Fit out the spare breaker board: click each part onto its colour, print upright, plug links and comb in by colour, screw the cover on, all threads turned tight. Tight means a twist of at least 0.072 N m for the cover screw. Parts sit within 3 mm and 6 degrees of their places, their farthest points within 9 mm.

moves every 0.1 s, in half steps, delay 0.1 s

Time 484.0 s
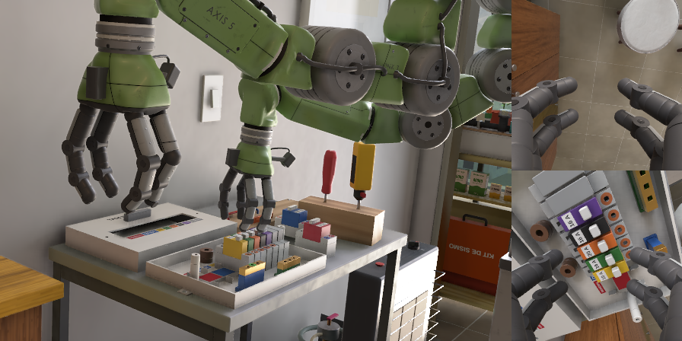C512 R501590572492600497536500407065t518460647i518540647m482540646r482460646e583538579 L466545430500600500586500450039t518528646i518473646m482473646r482528647e523509474

R529492554502570496500
R531492556500572497500
R532494557500572497500
R532494557500572497500
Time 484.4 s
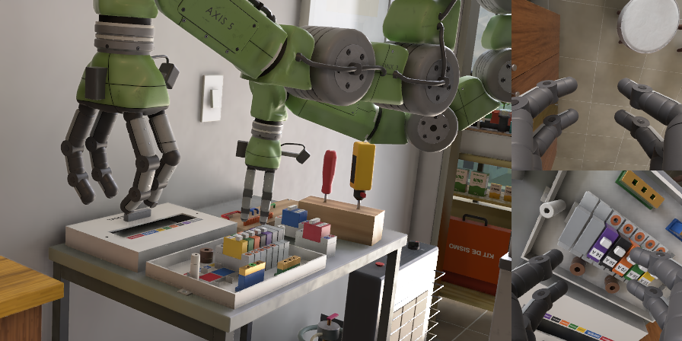C512 R507588584494600501483500401065t518460647i518540647m482540646r482460646e588540581 L466545430500600500586500450039t518528646i518473646m482473646r482528647e523509474

R532496557499572496500
R532498557499572496500
R532498560500572497500
R532498560500572497500
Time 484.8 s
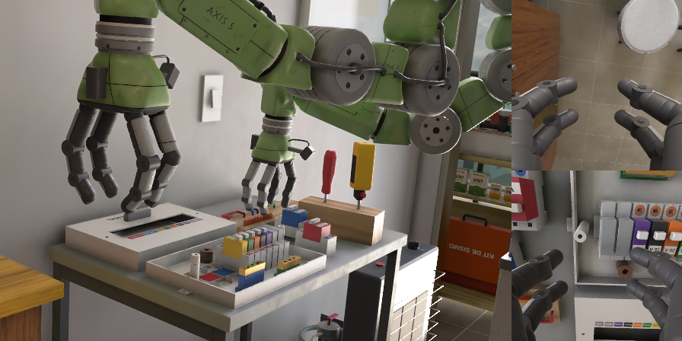C512 R514587597497600502435500424065t518460647i518540647m482540646r482460646e591541584 L466545430500600500586500450039t518528646i518473646m482473646r482528647e523509474

R533498561499572499500
R533500561499572499500
R535502563499572499500
R535502563500572500500
